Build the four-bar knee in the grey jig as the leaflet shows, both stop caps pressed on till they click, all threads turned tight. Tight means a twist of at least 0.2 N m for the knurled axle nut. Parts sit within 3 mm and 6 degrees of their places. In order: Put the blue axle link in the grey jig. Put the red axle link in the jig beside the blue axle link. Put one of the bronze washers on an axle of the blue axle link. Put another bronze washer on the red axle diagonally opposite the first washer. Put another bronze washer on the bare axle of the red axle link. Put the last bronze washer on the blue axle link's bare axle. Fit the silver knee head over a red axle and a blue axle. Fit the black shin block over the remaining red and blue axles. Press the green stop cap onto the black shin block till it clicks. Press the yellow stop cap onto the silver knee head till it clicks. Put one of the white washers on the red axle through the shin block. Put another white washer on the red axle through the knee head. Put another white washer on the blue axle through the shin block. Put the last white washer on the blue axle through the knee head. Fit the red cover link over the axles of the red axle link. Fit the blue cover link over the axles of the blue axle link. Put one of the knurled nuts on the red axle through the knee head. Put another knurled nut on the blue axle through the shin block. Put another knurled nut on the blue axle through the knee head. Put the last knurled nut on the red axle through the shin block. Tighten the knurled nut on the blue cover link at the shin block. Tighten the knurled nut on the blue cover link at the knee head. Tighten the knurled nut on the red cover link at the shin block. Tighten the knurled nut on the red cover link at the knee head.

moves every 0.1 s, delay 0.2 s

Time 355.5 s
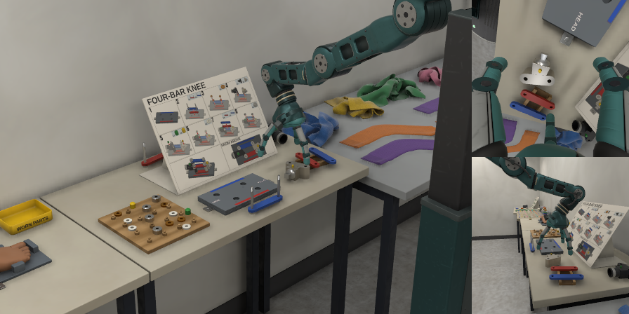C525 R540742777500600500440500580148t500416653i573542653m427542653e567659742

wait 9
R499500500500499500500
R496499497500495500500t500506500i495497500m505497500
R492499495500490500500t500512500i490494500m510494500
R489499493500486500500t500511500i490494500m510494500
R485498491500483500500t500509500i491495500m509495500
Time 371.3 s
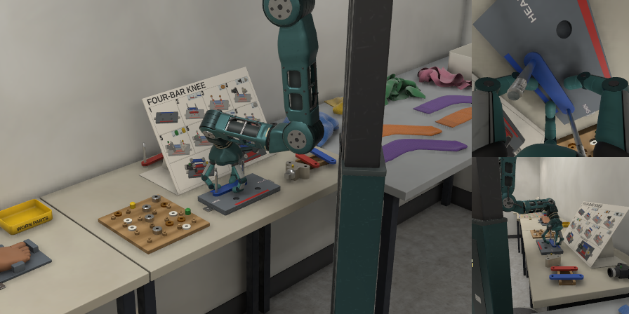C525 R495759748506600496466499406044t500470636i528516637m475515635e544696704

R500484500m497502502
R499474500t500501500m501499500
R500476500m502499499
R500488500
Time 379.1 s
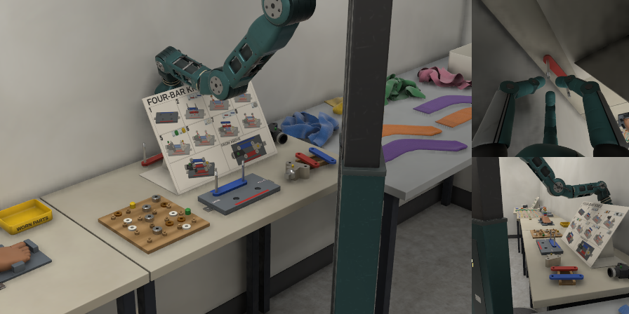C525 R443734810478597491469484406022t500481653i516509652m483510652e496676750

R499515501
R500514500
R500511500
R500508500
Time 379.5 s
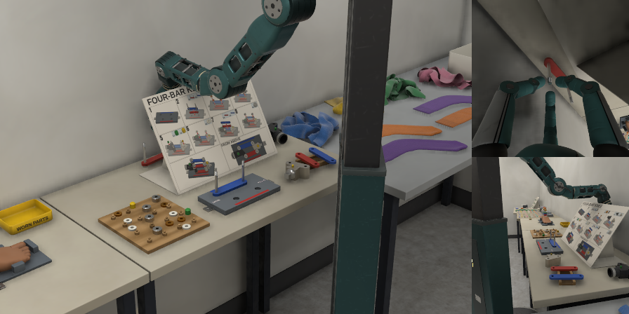C525 R443739811478597491469484406022t500481653i516509652m483510652e495675751

R500504500
R500502500
hold
hold
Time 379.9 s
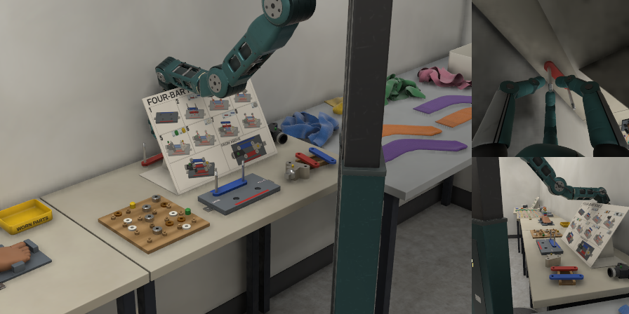C525 R443743811478597491469484406022t500481653i516509652m483510652e495675751

hold
Rt500505500i496498500m504498500
hold
Rt500505500i496498500m504498500
Rt500505500i496498500m504497500
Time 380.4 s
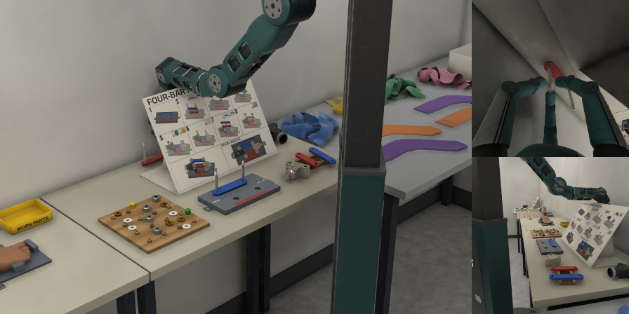C525 R443743811478597491469484406017t500483653i515509652m485509653e495675751

Rt500505500i496498500m504498500
Rt500505500i496498500m505497500
Rt500500499i498499500m505497500
Ri500500499m505497500
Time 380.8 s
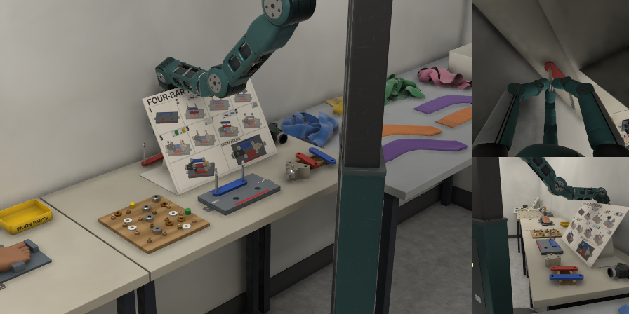C525 R443743811478597491469484406007t500489653i511506653m490506653e495675751

Rt500507497i492495496m507496496
Rt500517492i481489488m518490487
Rt500520489i476486483m522487482
hold
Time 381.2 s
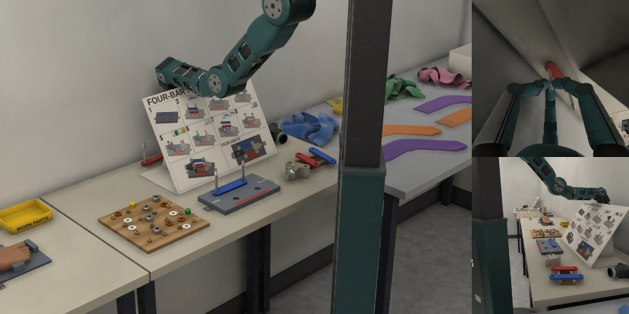C525 R443743811478597491469484406003t500490652i510506652m493504653e495675751

Ri476486483
hold
hold
R500493500
R501486499
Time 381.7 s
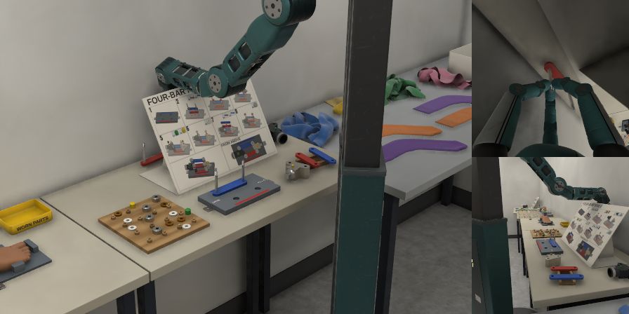C525 R443743811478597491469485406001t500492652i510506652m494504652e495675751

R501479499
R501476498
R501476498502496501500t500520488i473485479m524487481
R501478497504491502500t500522486i470484476m526486478
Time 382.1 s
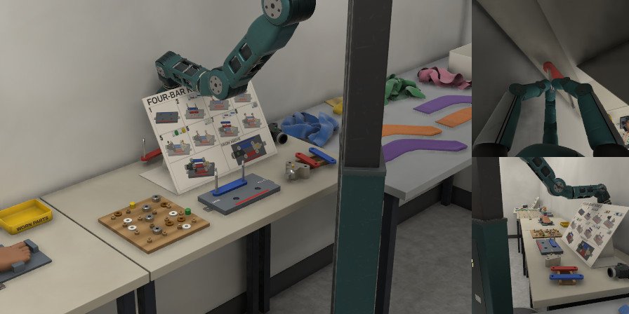C525 R443737811478597492469485406001t500492652i510506652m494504652e496676751

R500479497504490502500t500524484i468482473m529485475
R499480498503491501500i467482473m529485475
R499488499i467482472m528485475
R500495500i467482472m528485475
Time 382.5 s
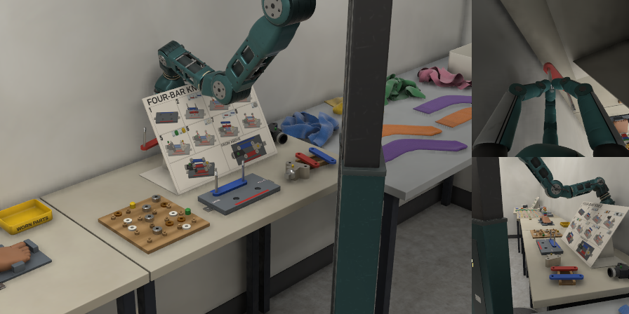C525 R444727810477597494480489403001t500492651i510506652m494504652e498679748

R500499500500500501500i467482472m528485476
Ri467482472m528486476
Ri467483472m528486476
R500497500t500524484i467483472m528486476
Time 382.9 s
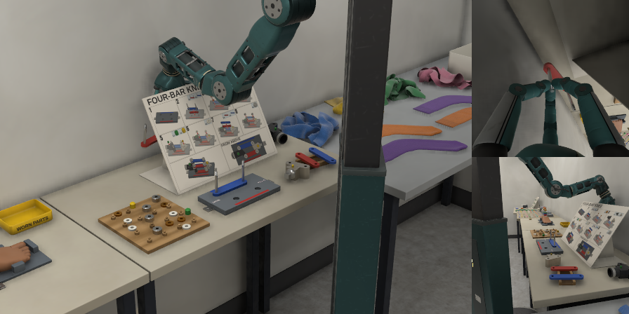C525 R443725809476597494483490402000t500492651i510506652m494503652e498679748

R498489498500498498500i467483472m528486476
R496481496500497496500i467483472m528486476
R494476495501500497500i467483472m528486476
R494476496501504499500i467483472m528486477
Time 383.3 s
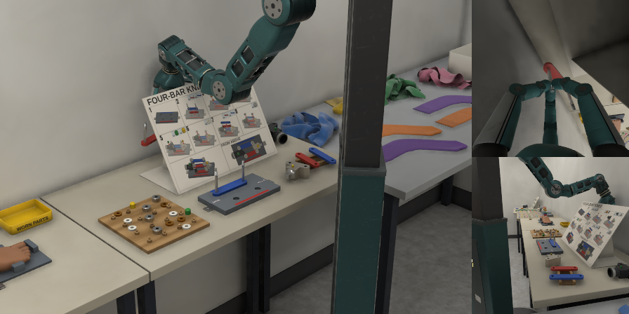C525 R443722809478597494484490402000t500493651i510506652m494503652e498679748

R494475496501507501500i467483472m528487477
R493474495501509502500i467483472m528487477
R493473494501509502500i466483472m528487477
R492473493501508502500i466483472m528487477
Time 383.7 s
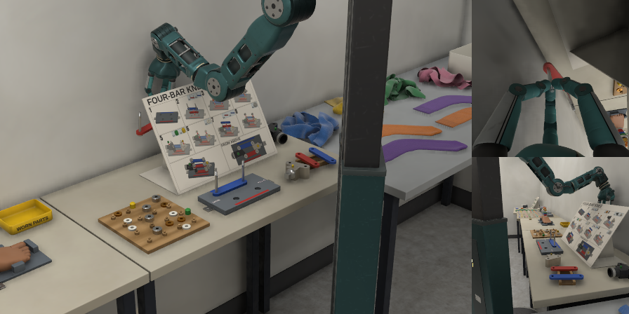C525 R440712807479598497478492403000t500493651i510506652m494503652e494676748

R491473489500506503500i467483472m528487477
R490474484500504502500i466483472m528487477
R487474478500499501500i466483472m528487477
R484475471499495501500i466483471m528488477
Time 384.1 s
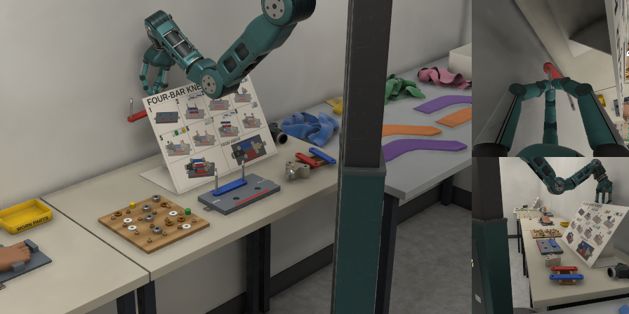C525 R437701803475597501468493406000t500493651i510506652m494503652e490674748

R480479463498493500500i466483472m528488477
R477484458498492499500i466483472m528488478
R477490455499491499500i466483472m528488478
R480496455500491500500i466483471m528488477
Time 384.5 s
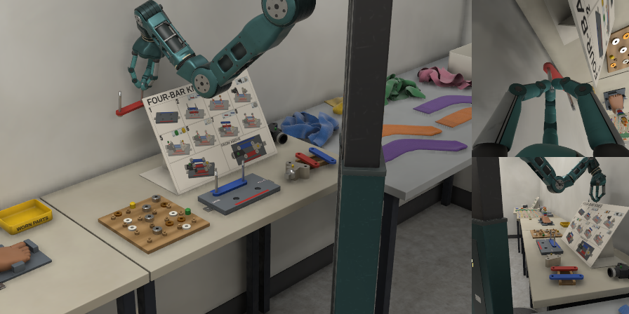C525 R429691790475597498474492404000t500493651i510506652m494503652e485672744

R488504454501492500500i466483471m528488478
R495508454502492501500i466484471m528489478
R505514454503492502500i466484471m528489478
R512518455504492502500i466484471m528489478
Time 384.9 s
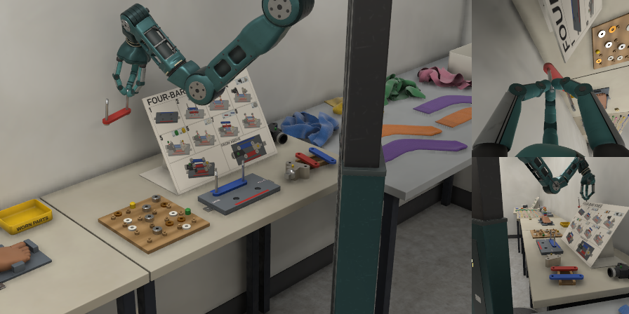C525 R422691771476597497486493401000t500493651i510506652m494504652e481673735

R520522458503492502500i466484471m528489478
R526523463502493502500i466484471m528489478
R532524468501495501500i466484471m528489478
R537525472499496501500i466484471m528489478
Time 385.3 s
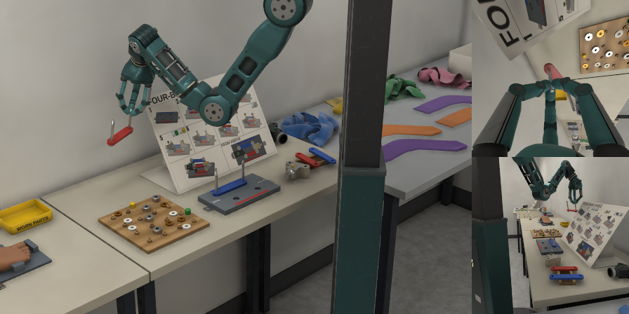C525 R428699752473596499498498400000t500493651i510506652m494504652e490683723

R541524476i466484471m528489478
R543523478497500500500i466484471m528489478
R545521480496501500500i466484471m528489478
R546520482495502499500i466484471m528489478
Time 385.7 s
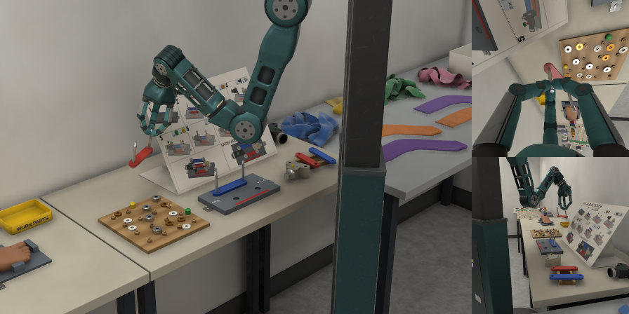C525 R444709740472596497502498400000t500493651i510506652m494504652e509693715

R546520483494504498500i466484471m528489478
R546520484493507497500i466484471m528490478
R547521485492510496500i466484471m528490479
R547521489491512494500i465484471m528490479
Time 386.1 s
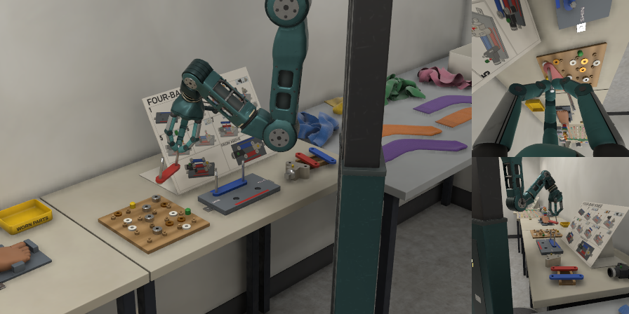C525 R463718732473596492498491400000t500493651i510506652m494504652e531697710

R547520497490514492500i465484471m528490479
R545517506490516491500i465484470m528490478
R541513515492514491500i465484471m528490479
R536508522495511493500i465484471m528490479
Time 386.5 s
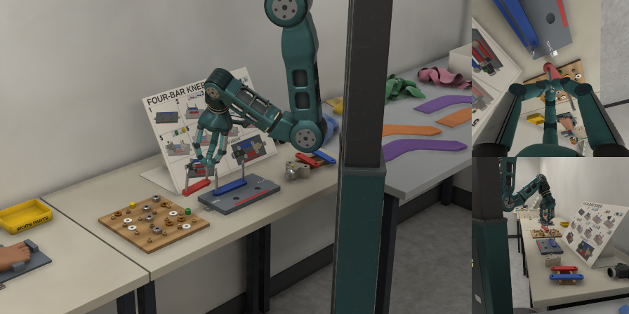C525 R483727729479596483478479405000t500493651i510506652m494504652e548695706

R531504525498508495500i465484471m528490479
R528501524500505496500i465484470m528490479
R526500521i465484470m528490479
R525500518502501499500i465484470m528490479
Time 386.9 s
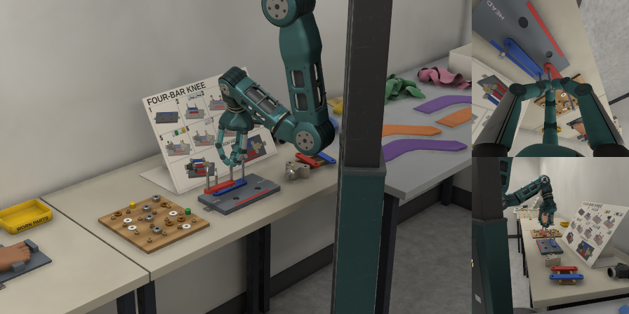C525 R498730738484597479461475411000t500493651i510506652m494504652e551694698

R524500515504500500500i465484470m528490479
R522500512505499501500i465484470m528490479
R521501510504498501500i465484470m528491479
R519503508504498501500i465484470m528491479
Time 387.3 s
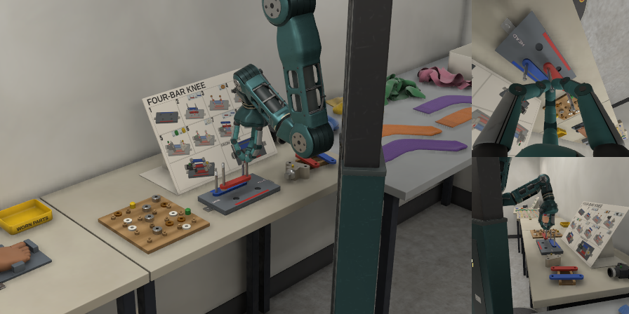C525 R509730745485597483460478411000t500493651i510506652m494504652e549693691

R512509505503498501500i465484470m528491480
R506513503t501523485i465484470m528491480
R503509502i465484470m528491480
Ri465484470m528491480
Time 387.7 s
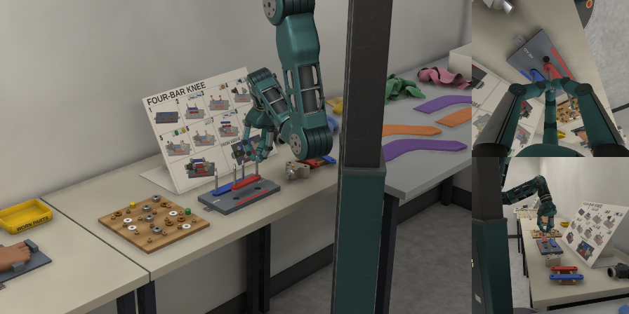C525 R516733748484598487463482409000t500493651i510505652m494504652e548691683

R500500500501500500500i465484470m528491479
Ri465484470m528491480
Ri465484470m528491480
Ri465484470m528491480
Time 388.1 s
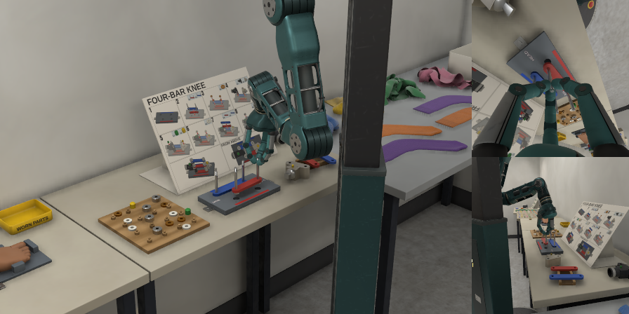C525 R516735748484598488463483409000t500492651i509505652m494504652e547691682

R500504500i464484469m528491479
R500508500i464484469m528491479
R500509500i464484469m528491480
R500507500i464484469m528491480
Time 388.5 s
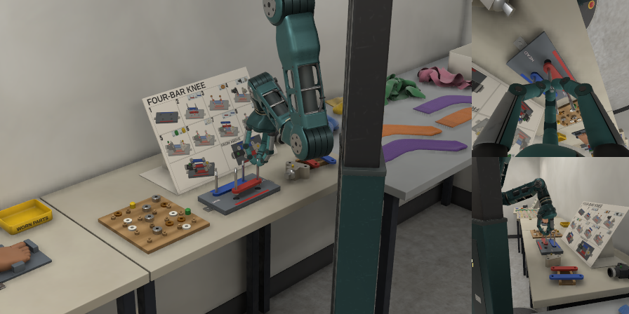C525 R516736748484598488463483409000t500492651i509505652m494504652e548691682

R500505500i464484469m528491480
R500504500i464484469m528492480
R500505500i464485469m528492480
R500505500i464485469m528492480
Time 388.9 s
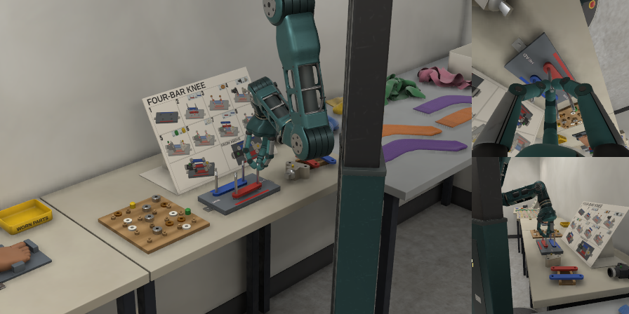C525 R516739748484598488463483409000t500492651i509505652m494504652e548690681

R500503500i464485469m528492480
Ri464485469m528492480
Ri464485469m528492480
Ri464485469m528492480
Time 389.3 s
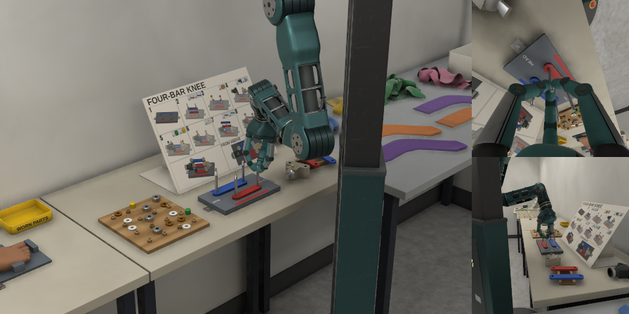C525 R516741748484598488463483409001t500492652i510506652m494504652e548690681

Rt500518490i472487479m522493486
Rt500506497i489496494m508498496
Rt500499500i501500500m499500500
hold
Rt500499499i501501499m499501499
Rt500498499i501501499m499501499
Rt500494500i504502500m494504500
Rt500491500i506504500m492505500
Rt500493501i504503500
Ri502501500
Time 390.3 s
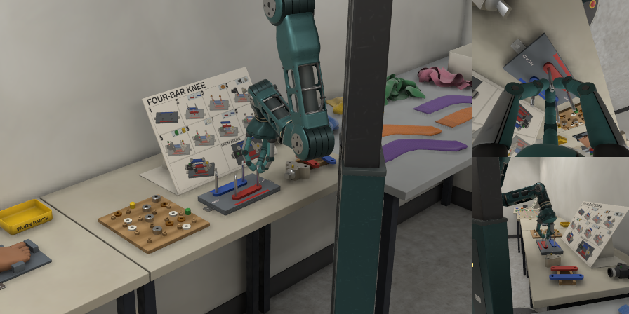C525 R516740748484598488463483409009t500488651i513508652m490506652e548690681

Rm498501501
hold
hold
R499496500
R499492500
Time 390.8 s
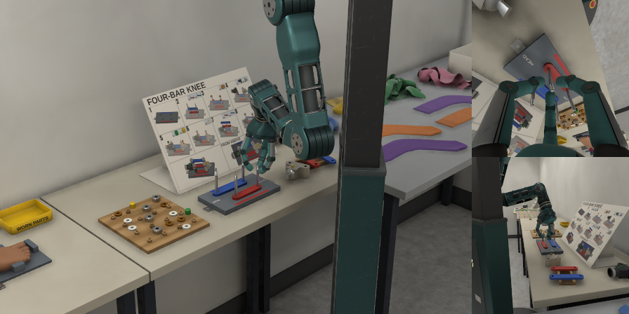C525 R516740748484598488463483409022t500481652i517510652m483510653e548690681

R499487501
R499484501
R500486500
R501491499
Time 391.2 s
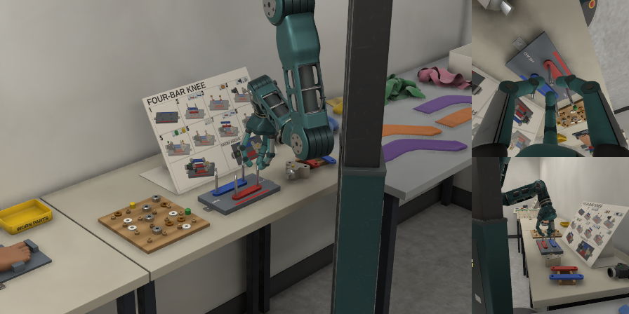C525 R516736748484598488463483409022t500481652i517510652m483510653e548691682

R501496499
hold
hold
hold
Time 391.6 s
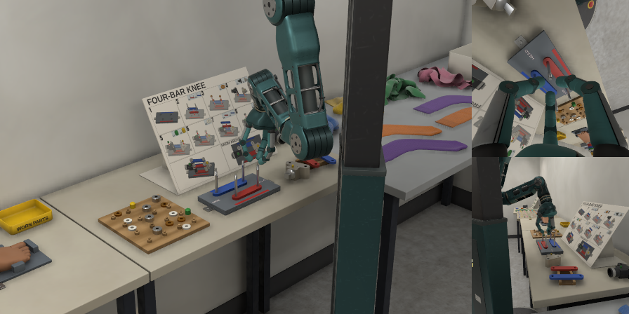C525 R516733748484598488463483409022t500481652i517510652m483510653e548691682

Rt500491503i508505503m492504502
Rt500471506i526515506m474515505
Rt500448503i544525503m456525503
Rt500450497i546526497m454527497
Rt500467494i532518494m468518494
Rt500483495
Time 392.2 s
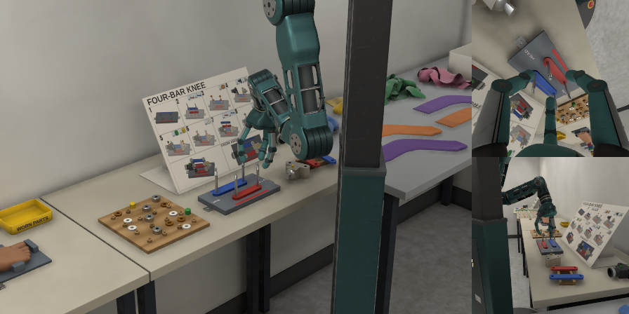C525 R516733748484598488463483409080t500450659i541524658m459524658e548691682

Rt500492498
hold
Rt500499500
R499499500t500508500i498499500m503499500
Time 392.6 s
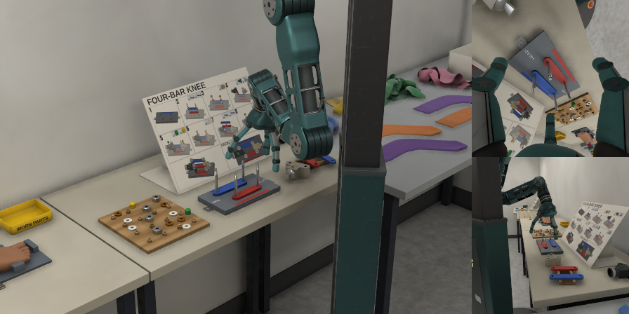C525 R516733748484598488463483409148t500415652i572542653m428542653e548691682

R491496500t500514500i493496500m507496500
R481493500t500512500i490494500m510494500
R472492498500499500500t500509500i490495500m510494500
R466493495501498500500t500506500i491495500m510494500
